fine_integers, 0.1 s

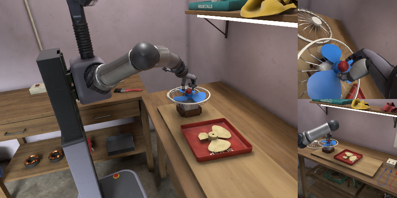R 503 -164 157, 1 0 -100, 99 13 1, 28, tips 12 12 104, 12 67 106, 5 37 62, -8 34 55. Camera -14 -981 588, 30 85 -44, 92 -38 -9
50254,-16405,15652,20648,23643,124,2766,1247,1164,10431,1242,6680,10563,484,3700,6175,-821,3398,5516

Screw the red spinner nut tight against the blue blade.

50260,-16369,15644,20664,23634,118,2103,1247,1664,10432,1242,6180,10563,481,3706,6192,-821,3398,5511
